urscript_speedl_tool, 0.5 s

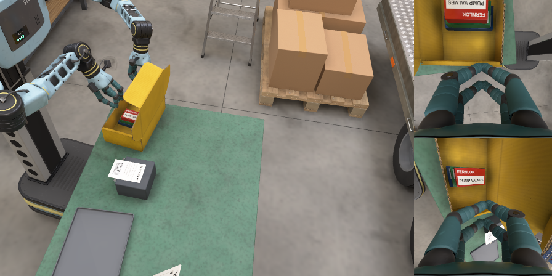R -281 954 919, 47 88 -11, 84 -48 -25, 0, tips 18 -1 129, 19 10 132, -19 6 131, -19 -5 130. L -228 1035 1114, -10 94 -33, -96 0 28, 0, tips 19 2 129, 19 -7 130, -19 -6 130, -19 3 130. Base. Camera 1135, 4 78 62, 100 -6 0

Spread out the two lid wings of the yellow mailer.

speedl(in_tool([-0.212, 0.036, -0.009, 0.39, 0.36, 0.06]), a=5) # right
rq_move(255) # right
set_thumb([0.000, -0.003, 0.000]) # right
set_index([0.000, 0.004, 0.002]) # right
set_middle([0.000, 0.006, 0.000]) # right
set_ring([0.000, -0.004, 0.000]) # right
speedl(in_tool([-0.056, -0.085, -0.112, 0.00, 0.00, 0.00]), a=5) # left
rq_move(254) # left
set_thumb([0.000, 0.000, 0.000]) # left
set_index([0.000, 0.000, 0.000]) # left
set_middle([0.000, 0.000, 0.000]) # left
set_ring([0.000, 0.000, 0.000]) # left
set_base([0.000, 0.000, 0.000])
